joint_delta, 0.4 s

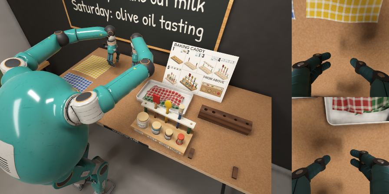R joints 107 41 -73 63 91 -91 -137, 619 -112 105, 0 0 -100, -100 -4 0, 44, tips 0 -31 146, 12 30 147, -12 30 147. L joints 109 38 -74 62 -88 91 49, 616 86 110, 0 0 -100, 100 3 0, 43, tips 0 31 146, 12 -29 147, -12 -30 147. Torso joints 419. Base. Camera -196 -645 828, 61 35 -71, 50 -87 0

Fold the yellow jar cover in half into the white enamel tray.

R500501500501500500500501t500500500i500500500m500500500 L500499500499500500500501t500500500i500500500m500500500 B500547500
